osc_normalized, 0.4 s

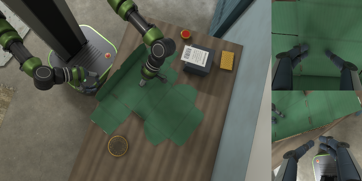R 433 -133 44, 49 21 -85, -12 -94 -31, 13, tips 0 -15 145, 12 14 146, -12 14 146. L 597 58 20, 1 0 -100, 0 -100 0, 46, tips 0 32 146, 12 -31 147, -12 -31 147. Base. Camera 717 -168 929, -14 15 -98, 76 65 -1

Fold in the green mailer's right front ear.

[0.249, -0.138, -0.012, 0.109, 0.035, 0.099, 0.80, 0.000, 0.000, 0.000, 0.000, 0.000, 0.000, 0.000, 0.000, 0.000, 0.000, 0.000, 0.000, 0.000, 0.000, 0.000, 0.21, 0.000, 0.006, 0.002, 0.000, -0.006, 0.002, 0.000, 0.000, 0.000, 0.000, 0.000, 0.000]
